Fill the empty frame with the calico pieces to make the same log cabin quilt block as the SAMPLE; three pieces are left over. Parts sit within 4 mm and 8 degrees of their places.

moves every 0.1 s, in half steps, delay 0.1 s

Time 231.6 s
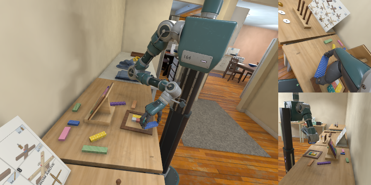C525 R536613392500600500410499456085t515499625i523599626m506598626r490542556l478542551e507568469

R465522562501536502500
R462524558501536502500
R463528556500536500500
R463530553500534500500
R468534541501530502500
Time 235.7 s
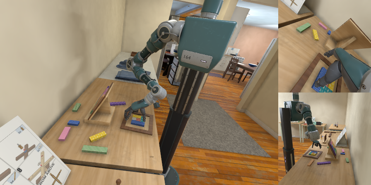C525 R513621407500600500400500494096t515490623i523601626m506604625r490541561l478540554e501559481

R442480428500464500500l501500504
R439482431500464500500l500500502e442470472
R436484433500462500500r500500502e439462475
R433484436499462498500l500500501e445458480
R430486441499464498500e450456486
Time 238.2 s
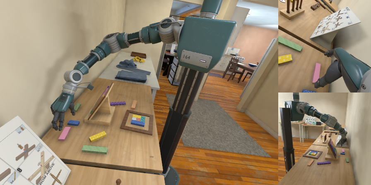C525 R427615376501600500488500401096t515489623i523603625m506605626r490540566l479539560e464526463

R483554504501474502500
R488554502501476502500
R495550504500478500500
R500538503498484501500
R504524502498488501500
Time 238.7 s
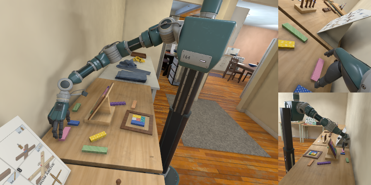C525 R423629377501600500509500400096t515489623i523603625m506605626r490540566l479539560e468539451

R504510502
R503502500
hold
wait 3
R504496502
R505496503
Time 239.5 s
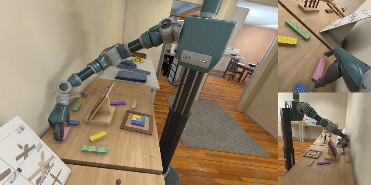C525 R423632377500600500512500401096t515489623i523603625m506605626r490540566l479539560e469542448

hold
hold
R503496500
hold
R503502500
R504512502501500502500e500504484
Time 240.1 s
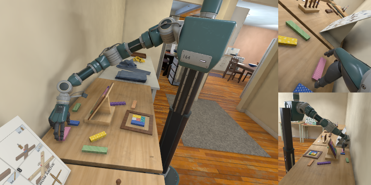C525 R423632377500600500512500401096t515489623i523603625m506605626r490540566l479539560e469542448

R504518502t500509501i500497500m500495500e502508480
R503520500m500490500
R503514500m500496500
R503506500t500501500i501503499m500496500
Rt500506501i501504499m501500500
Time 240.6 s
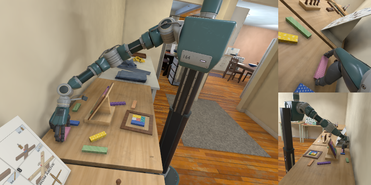C525 R423636377500600500512500401088t515495624i523598627m506598626r490540566l479539560e470543445

Rt500512502i500501500m500496500r500500498l500500498
Rt500518502i500497501m500494500r500500497l501500497
Rt500515501i499494501m500493500
Ri499493502m500491500r500500497l501501497
R503492500r500500497
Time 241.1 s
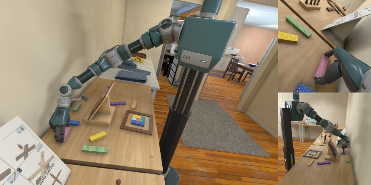C525 R423636377500600500512501401085t515499625i523600626m506599625r491540563l479539557e470544444

R503480500l500500498
R509464498r499500497l500500498
R521450494
R540440486500502500500t501514501r500501497l500501498
R562434476500504500500
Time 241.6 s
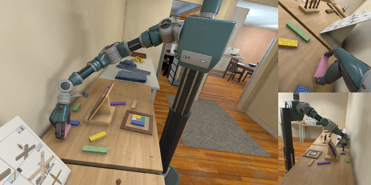C525 R424630376500600501512501401086t515498624i523599626m506598625r490540559l479540554e468540450

R580436469500504500500
R587440468500504500500r499501498l500501498e484452528
R587448468499506498500e487458518
R584454471499506498500
R586460472r500502499
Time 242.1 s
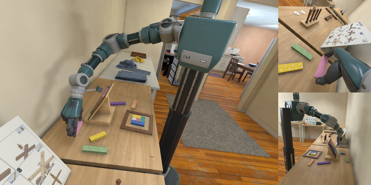C525 R446613368499600500508500400086t516498624i523599626m506598625r490541556l478541551e464527460

R585462475500504500500
R589462477500506500500
R596462482500506500500
R602464490499506498500
R605468500
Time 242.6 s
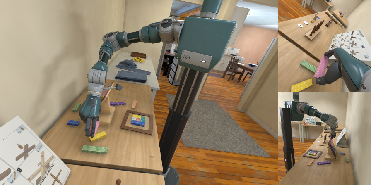C525 R470603362499600500504500400086t516498624i523599626m506598625r490543556l478542551e463524462

R604480521500504500500
R597492545500506500500
R581506569502506499500
R563518585500504500500
R548528595500504500500
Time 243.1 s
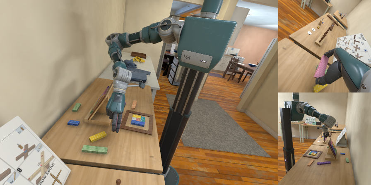C525 R494600372500600500499500400086t516498624i523599626m506598625r490543556l478542551e466526469

R536532599500504500500t499513501i500494501
R526536600500506500500
R520538599
R518540596502504499500
R514540591502504499500
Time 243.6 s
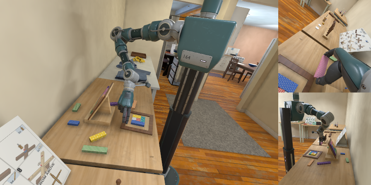C525 R502610399500600500495500400085t515498624i523599626m506598625r490543556l478542551e470516483

R510542587501504502500
R509544585501504502500
R508546578500504500500
R508546568500504500500
R506542549e508516504
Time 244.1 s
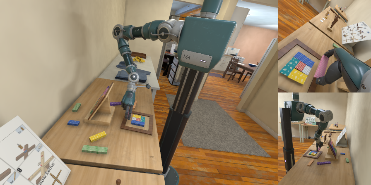C525 R505622422500600500491500400085t515498624i523599626m506598625r490543556l478542551e473511488

R504534527500502500500e506518501
R502522509
R501510502t501514501
hold
hold
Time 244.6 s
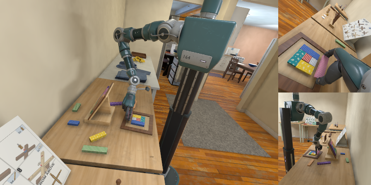C525 R505629427500600500489500401085t515498624i523599626m506598625r490543556l478542551e474515489

hold
hold
R500500497
hold
R502500496
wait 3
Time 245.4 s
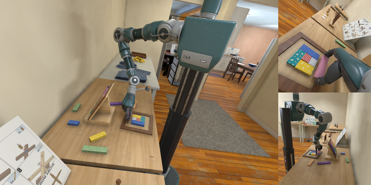C525 R505629427500600500489500401085t515498624i523599626m506598625r490543556l478542551e474515489

R505508496
R509514495500502500500
R509516495
R506512498
R506508498
R509506498
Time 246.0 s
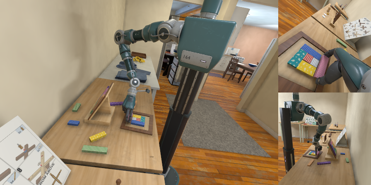C525 R506632426500600500488500401085t515498624i523599626m506598625r490543556l478542551e476519489

R506508498
R504510499
R502510499
R502508499
hold
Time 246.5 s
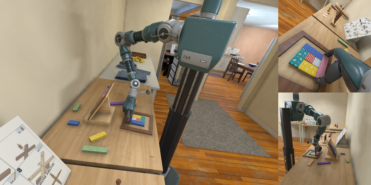C525 R507634426500600500489500401085t515498624i523599626m506598625r490543556l478542551e477521489

R502502499
hold
hold
Rt501510501i499496501m500494500
R502500499498500501500t500503500i500498500m500498500
Rt500499500i500501500m500501500
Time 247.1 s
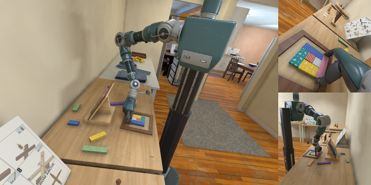C525 R507635426500600500489500401085t516498624i523599626m506598625r490543556l478542551e477522489

R503498497t500499500m500501500
R503490497t500499500i500502500m500502500
R502478499t500498500i500502499m500503500
R503462503500504500500t500496500m500504500
R502452509500512500500t499503500i500501499m500496500r500497510l501497509
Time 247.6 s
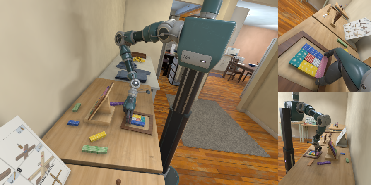C525 R507633426500600499489499401090t516496624i523601626m506601625r490543556l478542551e476520489

R505456519500522500500t500512500i501497499m500489500
R507468528500532500500i501494499m500488500r500498509
R509480537501536502500t500512500m500488500
R508488542501538502500t500512500i500492499m500488500
R509494544500538500500t500512500i500490499m500488500
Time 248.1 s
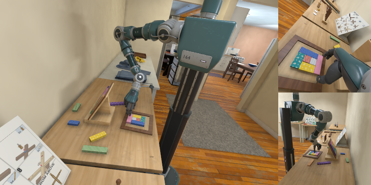C525 R508623432500600500467500406070t515506624i524593626m506590625r490540566l479538560e474512490

R508498542500536500500t500505500i500489500m500489500
R508500542500536500500t500503500i500488500m500495500
R509502544501536502500t500502500i500495500m500496500
R509502544501536502500i500495500
R508502545501538502500t500501500i500499500m500498500
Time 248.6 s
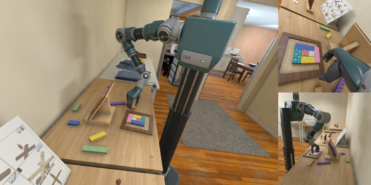C525 R509622444500600500437500423046t515516624i524578625m506576625r490540566l479539560e477514493

R508502545500538500500t500506499i500496500m500496499r500500498l500501498
R508502542500536500500t500501500i500499500m500499500r499500500l500501500
R508502542501536502500t500506500i500497500m500498500r500500499l500501499
R508502542501536502500t500498501i499500500m500502501r500500501l500500501
R508502542500536500500i500501500
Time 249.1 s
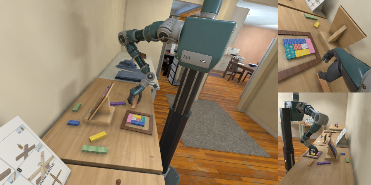C525 R511623457500600500414500449039t515520624i524575625m506573625r490540565l479539559e481517496

R507502543500538500500i500501500m500502500
R507504543501536502500
R508508542501536502500e509512505
R507514538501538502500
R505520535500536500500
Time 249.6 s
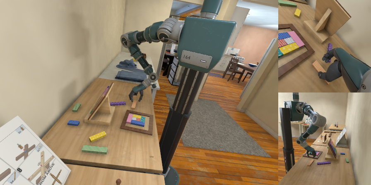C525 R513624469500600500402499481041t515519625i524575625m506575625r490540566l478539560e485520499

R506524526500532500500
R504524515500526500500
R502520506502520499500
R500516500503514500500
hold
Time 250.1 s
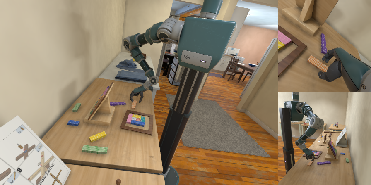C525 R514630475499600499400500507041t515519625i524575625m506575625r490540566l478539560e490525501

hold
hold
R489506496499500498500
R481516495
R485522497
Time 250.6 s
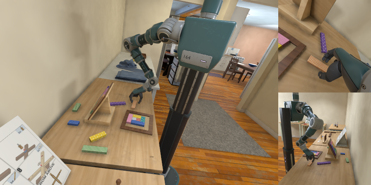C525 R513632475500600499401500512041t515519625i524575625m506575625r490540566l478539560e490526500

R496524498t500505499i500497500m500497500
R502520496t500507499i500492500m500495500
R503512497t500506500i500495500
R502506499t500504500i500495500m500495500
R499502498t500503500i500496500m500495500
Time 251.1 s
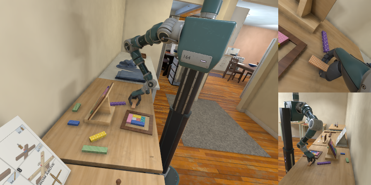C525 R511637475500600499401500512030t515525624i524569625m506570625r490540566l478539560e491528500

Rt500501500i500498500m500499500
Rt500507498i500497499m500498499r500500499l500500499
Rt501513497i499495499m500496498r500500497l501500497
Rt501514496i499494498m500494498
R502498499i499492498m500493498r500500497
